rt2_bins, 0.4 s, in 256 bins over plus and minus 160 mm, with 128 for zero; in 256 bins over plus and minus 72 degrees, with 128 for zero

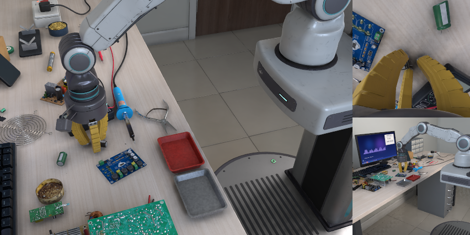R 610 12 8, 0 0 -100, 91 -42 0, 19. Camera 631 697 645, -24 -72 -65, -95 31 0

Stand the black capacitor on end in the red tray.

0 128 128 135 128 128 128 213
